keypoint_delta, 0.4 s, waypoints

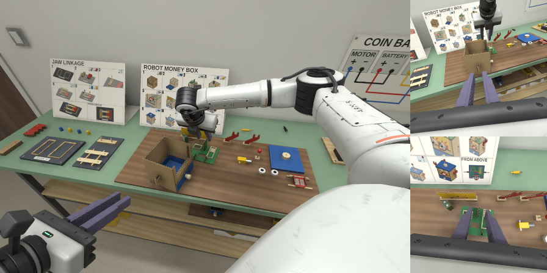R -3 463 551, 17 87 47, 94 0 -33, 34. L -204 398 235, 34 46 82, 92 0 -38, 20. Base. Head -39 40. Camera 558, 0 64 77, 100 0 0

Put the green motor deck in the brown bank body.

R504547511499500500499500500 L500500500 B500500500
